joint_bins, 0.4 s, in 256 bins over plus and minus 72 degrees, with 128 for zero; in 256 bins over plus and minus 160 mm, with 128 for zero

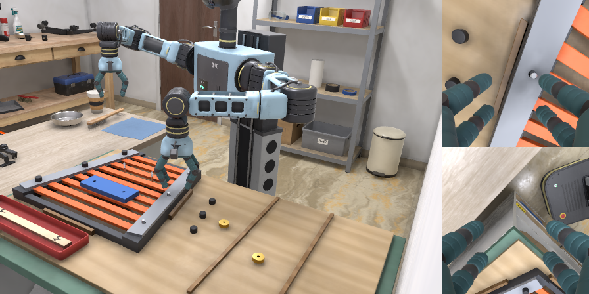R joints 111 64 -93 119 -74 100 75, 400 -240 198, 0 0 -100, -94 34 0, 60, tips 19 -38 131, 19 38 131, -19 37 131, -19 -38 131. L joints 96 73 -96 111 -89 88 3, 440 324 88, 1 0 -100, 82 -58 0, 44, tips 18 30 131, 19 -30 131, -19 -30 131, -19 30 131. Torso joints 660. Base. Camera 914 1172 587, -54 -75 -38, -82 57 4

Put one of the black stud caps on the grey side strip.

128 128 128 128 128 128 128 137 128 128 128 128 128 128 128 128 128 128 128 128 123 149 129 148 124 127 202 104 128 128 128 128 128 128 128 128 128 128 128 128 128 128 128 128
